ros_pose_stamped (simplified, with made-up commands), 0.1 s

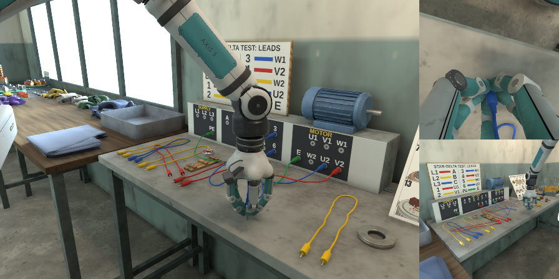R 634 -132 29, 0 0 -100, 35 94 0, 9, tips 0 -10 142, 11 -3 146, 9 10 144, -9 10 144, -10 -3 146. Camera 290 -667 403, 40 86 -31, 91 -42 -1
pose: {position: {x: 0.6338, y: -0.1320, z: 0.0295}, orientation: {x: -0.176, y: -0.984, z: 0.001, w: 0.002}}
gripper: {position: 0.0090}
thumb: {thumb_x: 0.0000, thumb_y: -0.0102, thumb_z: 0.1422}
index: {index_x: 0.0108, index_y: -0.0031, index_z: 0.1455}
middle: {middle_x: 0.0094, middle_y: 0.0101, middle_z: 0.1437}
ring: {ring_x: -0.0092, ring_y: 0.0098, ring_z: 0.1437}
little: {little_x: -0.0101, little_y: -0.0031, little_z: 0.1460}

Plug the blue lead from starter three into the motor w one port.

pose: {position: {x: 0.6342, y: -0.1314, z: 0.0355}, orientation: {x: -0.176, y: -0.984, z: 0.001, w: 0.002}}
gripper: {position: 0.0000}
thumb: {thumb_x: 0.0000, thumb_y: 0.0019, thumb_z: 0.1339}
index: {index_x: -0.0221, index_y: 0.0069, index_z: 0.1166}
middle: {middle_x: -0.0088, middle_y: -0.0092, middle_z: 0.1243}
ring: {ring_x: 0.0093, ring_y: -0.0103, ring_z: 0.1232}
little: {little_x: 0.0239, little_y: 0.0079, little_z: 0.1145}
